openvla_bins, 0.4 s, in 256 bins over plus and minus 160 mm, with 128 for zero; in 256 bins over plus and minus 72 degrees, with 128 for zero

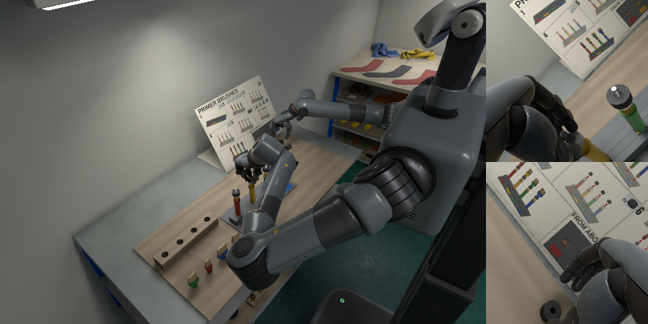R 174 -125 1444, 6 77 63, -93 -19 32, 46, tips 17 16 124, 26 78 125, 6 78 124, -13 40 66. L 28 56 1078, 6 78 63, 61 47 -64, 10, tips 17 -33 124, 25 -61 125, 6 -58 122, -13 -41 66. Camera 875, -6 -78 -63

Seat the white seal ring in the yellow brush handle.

128 128 128 128 128 128 121 128 128 128 128 128 128 128 128 128 128 128 128 128 129 128 132 184 173 39 127 129 128 128 128 128 128 126 129 128 128 128
